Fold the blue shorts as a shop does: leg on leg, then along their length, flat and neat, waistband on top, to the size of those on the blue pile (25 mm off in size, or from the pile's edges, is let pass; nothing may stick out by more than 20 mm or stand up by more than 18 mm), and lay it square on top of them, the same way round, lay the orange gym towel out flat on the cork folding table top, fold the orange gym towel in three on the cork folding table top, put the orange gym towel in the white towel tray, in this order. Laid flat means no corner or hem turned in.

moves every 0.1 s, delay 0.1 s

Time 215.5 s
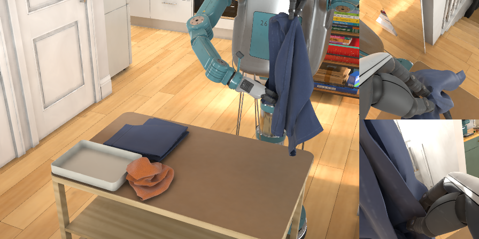C528 R584669618577553535540501408000t515539625i522550625m504550626e521630691 L595600627473577442438440449000t517464626i522448626m504451626e658556641

hold
hold
hold
hold
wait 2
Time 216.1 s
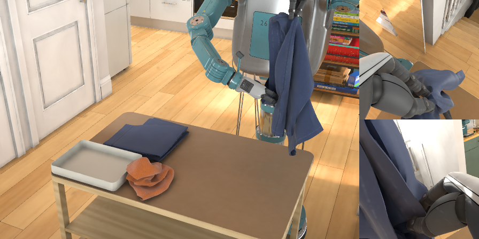C528 R584669618577553535540501408000t515539625i522550625m504550626e521630691 L595600627473577442438440449000t517464626i522448626m504451626e658556641

hold
hold
hold
R498500501499501500500 L500499500500499501500
R497499502499502501500 L500499499501498502500
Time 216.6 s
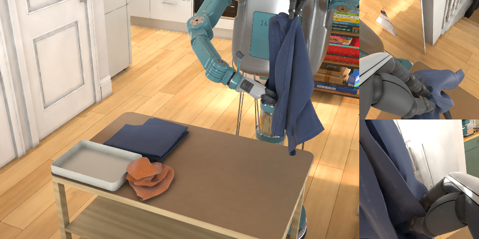C528 R584669618578553534540501408000t515539625i522550625m504550626e521630692 L595600627473577442438440449000t517464626i522448626m504451626e658556641

R495498502499503503500 L500500499502496502500
R494497502498503504500 L500500498502494503500
R491497503498504505500i498487495 L500500497502493503500
R490496505497504505500 L501500497503492504500e504500500
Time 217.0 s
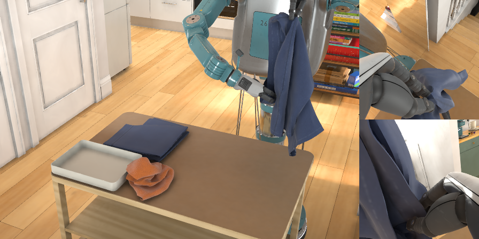C528 R582668619576557530536500407000t515539625i522550625m504550626e515629694 L595600626474578442444439443000t517464626i522448626m504451626e659557641

R489494505497504506500 L501500497504492504500
R490493505497505506500 L501499497504491505500
R490493505497505506500 L500500496503491505500
R490493505497504505500 L500500496503491504500
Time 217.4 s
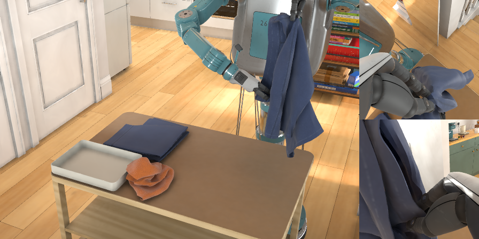C528 R577666620573565522529499404000t515538625i524548625m504549626e506624699 L595600625476579444456439434000t517464626i522448626m504451626e661558640

R490492505497504505500 L500500497503491504500
R490491505498505506500 L500500497503492504500
R490490505498505506500e487474505 L500500497504492505500
R490490505497505506500e488474506 L501500496504491505500
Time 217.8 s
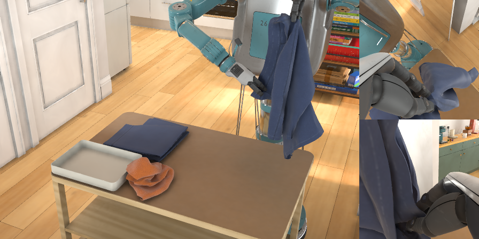C528 R573663622568572514523497403000t515538625i525548625m504549626e500615702 L595601623478580445469441426000t517464626i522448626m504451626e663559639

R490490505497504506500e489476507 L501500496503491504500
R490490505497504505500e491475506 L500500496503491504500
R490490505497505505500e492472506 L500500496504491504500
R490489505497505506500e494468506 L500500496504492505500
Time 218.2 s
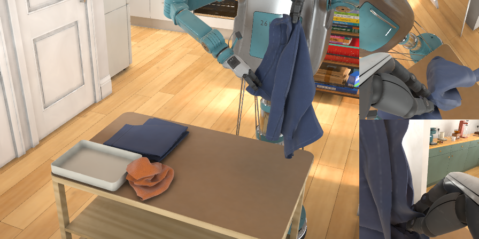C528 R568659624563577506516494402000t515538625i525548625m504549626e496604704 L595601621480582446483443420000t517464626i522448626m504451626e665561638

R490489505498505506500e497468504 L500500497503492505500
R490488504498505507500e501465502 L500500497503491504500
R490489505498505507500e501468504 L500500496503491504500
R491488505497505507500e499475507 L500500496503491505500
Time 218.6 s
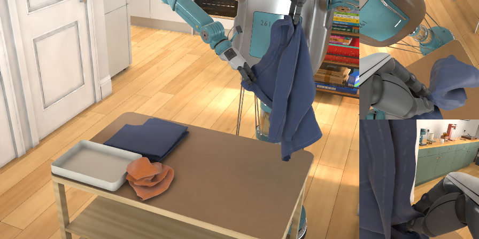C528 R563654625556583498510492401000t515538625i525548625m504549626e495590706 L595602620482584448497447415000t517464626i522448626m504451626e667562637

R491489506497505507500e496487509 L500500496504491505500
R491486505497506507500e493494511 L500500496504492504500
R490485505496506507500e492497512 L500500496503492504500
R490484505496506507500e493495512 L500500496503491504500
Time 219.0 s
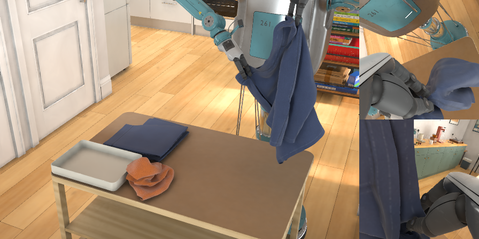C528 R559649627546588490503488401000t515538625i525548625m504549626e493587711 L595602618482585451511452413000t516464626i522448626m504451626e669563637

R491483504497506507500 L500500496504491505500
R491482504497506507500 L500500496504491505500
R491482505496506507500 L500500496503492504500e506500500
R490481505496506507500 L500500496503492504500e506500500
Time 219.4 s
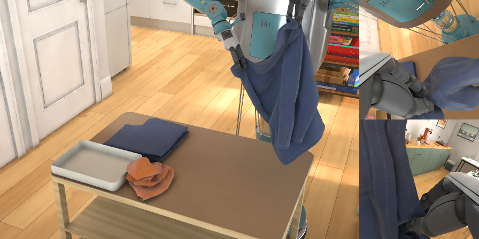C528 R555642629536592482495482402000t515538625i525548625m504549626e491584715 L595602616483587453526458413000t516464626i522448626m504451626e672565636

R490481505497506507500 L500500496503491505500e507502500
R491480505497506508500 L500501495504491505500e506504499
R491479504497506508500 L500501495504491504500e506504499
R491478504497506507500 L500500495503491504500e506503499
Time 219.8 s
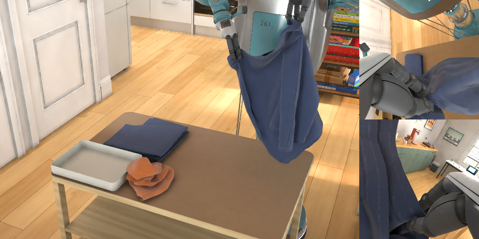C528 R551635631525593475490477403000t514538625i525548625m504549626e491580718 L595603615483588455538464415000t516464626i522448626m504451626e674566636

R491478505497505507500 L499500496503492504500e506503500
R491477505497505507500 L499500496503492505500e506503500
R491478505497506507500 L500500496504492505500e507503500
R492478504497506507500 L501500496504492504500
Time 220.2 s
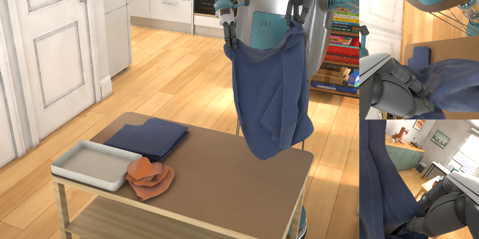C528 R546626632513594469484471406000t514539625i525548625m504549626e491574721 L595603613483589457551471419000t516464626i522448626m504451626e676567636

R492478504497505507500 L500501496503492504500
R492477504497505507500 L499501496503492504500
R492476504497505506500 L499501496503492504500
R492478504497505506500 L500500496503492504500
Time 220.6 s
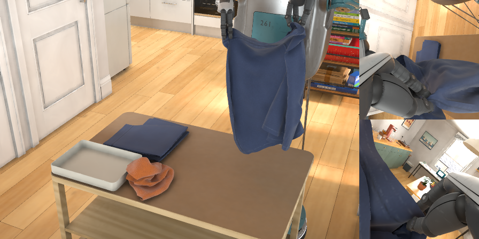C528 R542616634501593464480465409000t514539625i525548625m504549626e493569723 L595604611483590460562478424000t516464626i522448626m504451627e679568636

R493481503497505506500 L501500496503494503500
R495484503498504505500 L500500497502495503500
R496488502499503503500e504490504 L499500498501496502500
R497491501499502502500 L500500498501497501500
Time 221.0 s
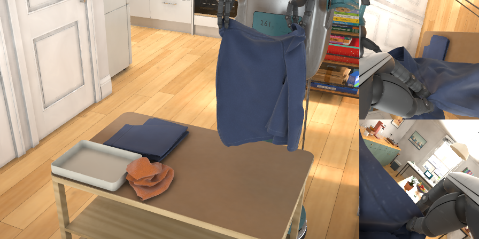C528 R539608635491591460477460412000t514539625i525548625m504549626e494564725 L595604609482591462570484430000t516464626i522448626m504451627e681570636

R498495501
L500500500
hold
hold
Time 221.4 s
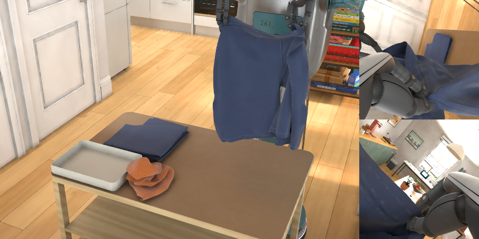C528 R538605635489591460476458412000t514539625i525548625m504549626e495562726 L594604609482591462572486432000t516464626i522448626m504451627e681570636

hold
hold
L500499501
hold
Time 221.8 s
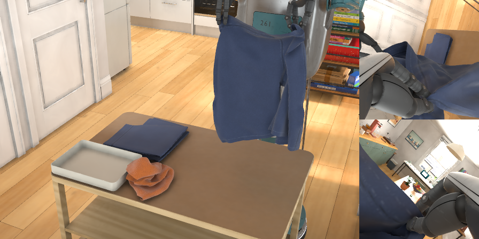C528 R538605635489591460476458412000t514539625i525548625m504549626e495562726 L594604609482591462572486432000t516464626i522448626m504451627e681570636

hold
hold
hold
hold
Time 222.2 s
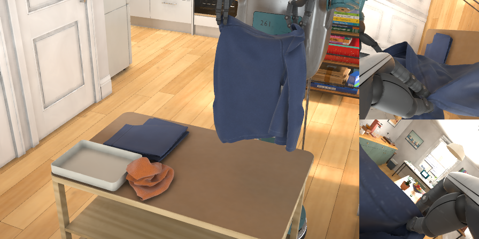C528 R538605635489591460476458412000t514539625i525548625m504549626e495562726 L594604609482591462572486432000t516464626i522448626m504451627e681570636

hold
hold
hold
hold
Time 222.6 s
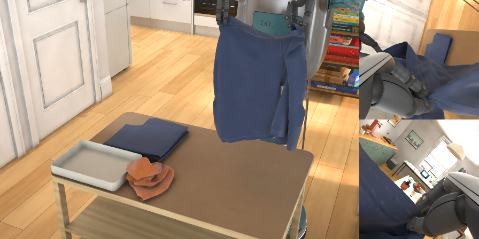C528 R538606635489591460476458412000t514539625i525548625m504549626e495562726 L594604609482591462572486432000t516464626i522448626m504451627e681570636

hold
hold
hold
hold
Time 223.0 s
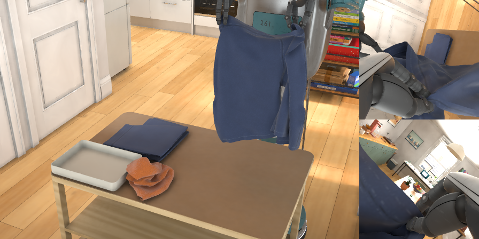C528 R538605635489591460476458412000t514539625i525548625m504549626e495562726 L594604609482591462572486432000t516464626i522448626m504451627e681570636

hold
hold
hold
hold
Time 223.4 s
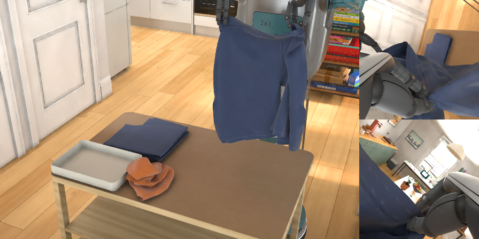C528 R538605635489591460476458412000t514539625i525548625m504549626e495562726 L594604609482591462572486432000t516464626i522448626m504451627e681570636

hold
hold
hold
hold
